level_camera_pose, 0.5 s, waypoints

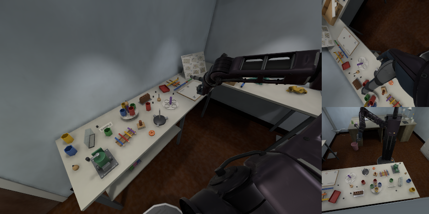R 180 280 482, -47 37 80, 60 80 -2, 61, tips 13 -11 103, 13 89 104, 5 37 62, -9 33 56, -18 32 50. Base. Head -31 42. Camera 710, 0 67 74, 100 0 0
R545570370453537580560580498061t500500500i500500500m500500500r500500500l500500500 B500500500 E500500

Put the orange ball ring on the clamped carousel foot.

R512578370445507584442569457061i501500500m500500501l500501500
